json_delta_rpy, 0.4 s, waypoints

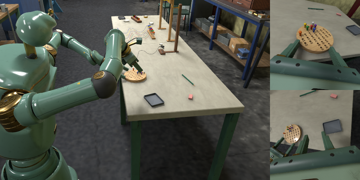R 589 104 176, 54 28 -79, 30 -94 -13, 40. L 544 339 24, 87 -27 -41, -30 -96 -1, 91. Camera 440 -886 668, 11 84 -53, 99 -13 1

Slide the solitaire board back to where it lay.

{"right": {"position": {"x": 0.1, "y": 0.2, "z": 0.0}}, "left": {"position": {"x": 57.8, "y": -18.5, "z": 0.8}, "rotation": {"roll": 3.0, "pitch": 11.5, "yaw": 0.8}, "grip": 0.82}}
